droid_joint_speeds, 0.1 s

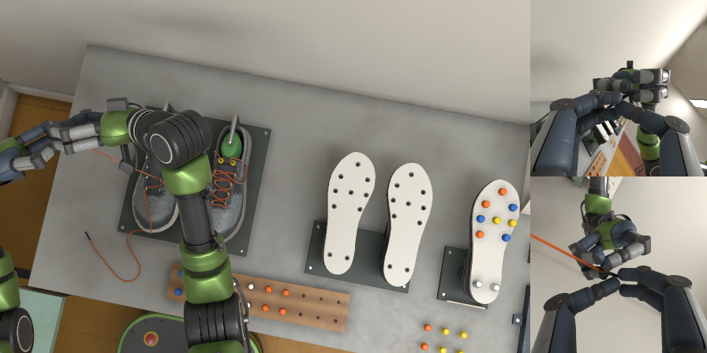R joints -19 44 83 44 -89 -88, 622 192 493, -25 97 -6, -58 -10 81, 0, tips 0 -7 128, 12 8 131, -12 7 130. L joints 19 20 92 130 -94 66, 617 177 468, 49 -86 12, -62 -25 74, 0, tips 0 4 129, 12 -5 131, -12 -3 131. Torso joints 674. Base. Camera 489 -206 1452, 13 4 -99, 19 -98 -1

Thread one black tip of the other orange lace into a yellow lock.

[0.00, 0.00, 0.00, 0.00, 0.00, 0.00, 0.96, 0.000, -0.014, 0.001, 0.000, 0.000, 0.000, 0.000, 0.000, 0.000, 0.00, 0.00, 0.00, 0.00, 0.00, 0.00, 1.00, 0.000, 0.000, 0.000, 0.000, 0.000, 0.000, 0.000, 0.000, 0.000, 0.000, 0.000, 0.000, 0.00]
